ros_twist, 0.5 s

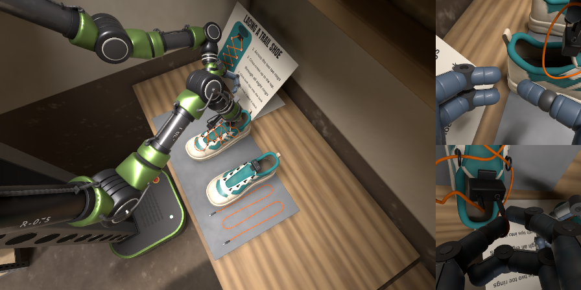R 590 -27 185, 34 38 -86, -36 90 25, 0, tips 0 -8 145, 12 6 145, -12 -21 97. L 647 51 155, 29 -82 -49, -95 -23 -19, 15, tips 0 17 130, 12 -15 130, -12 -15 130. Base. Camera 356 -367 800, 19 36 -91, 88 -47 0

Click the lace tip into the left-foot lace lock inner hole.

right_twist: {linear: {x: -0.006, y: 0.002, z: 0.000}, angular: {x: -0.25, y: -0.47, z: 0.00}}
right_gripper: {position: 0.000}
right_thumb: {thumb_x: 0.000, thumb_y: 0.000, thumb_z: 0.000}
right_index: {index_x: 0.000, index_y: 0.000, index_z: 0.000}
right_middle: {middle_x: 0.000, middle_y: 0.000, middle_z: 0.000}
left_twist: {linear: {x: 0.000, y: 0.000, z: 0.000}, angular: {x: 0.00, y: 0.00, z: 0.00}}
left_gripper: {position: 0.015}
left_thumb: {thumb_x: 0.000, thumb_y: 0.000, thumb_z: 0.000}
left_index: {index_x: 0.000, index_y: 0.000, index_z: 0.000}
left_middle: {middle_x: 0.000, middle_y: 0.000, middle_z: 0.000}
cmd_vel: {linear: {x: 0.000, y: 0.000}, angular: {z: 0.000}}
